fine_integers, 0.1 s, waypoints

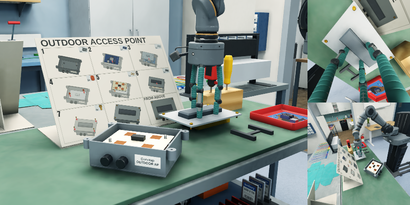R 571 23 68, 1 0 -100, 100 0 1, 62. Camera -75 696 314, 77 -59 -24, -60 -80 1
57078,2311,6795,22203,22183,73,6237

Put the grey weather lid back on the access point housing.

56080,4314,12795,22274,22109,68,5003
